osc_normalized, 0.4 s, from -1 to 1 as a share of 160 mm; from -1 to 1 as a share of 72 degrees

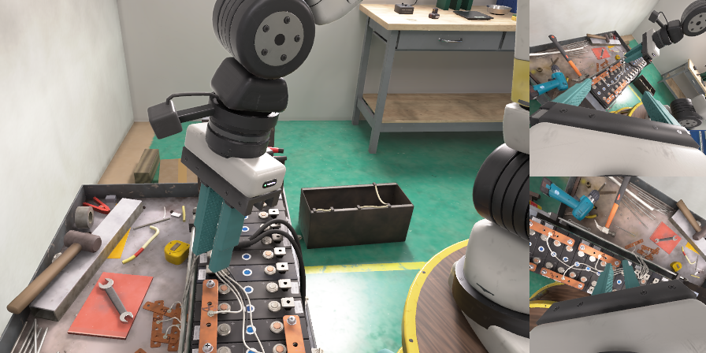R 498 -236 1052, 20 -4 -98, 37 -92 12, 22. L 519 56 1165, -6 -82 -57, -89 -22 41, 110. Camera 583 141 1392, -31 -79 -52, -94 35 3

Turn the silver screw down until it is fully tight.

[-0.112, 0.022, 0.241, -0.040, -0.213, 0.000, 0.60, 0.000, 0.000, 0.000, 0.000, 0.000, 0.000, -1.00]
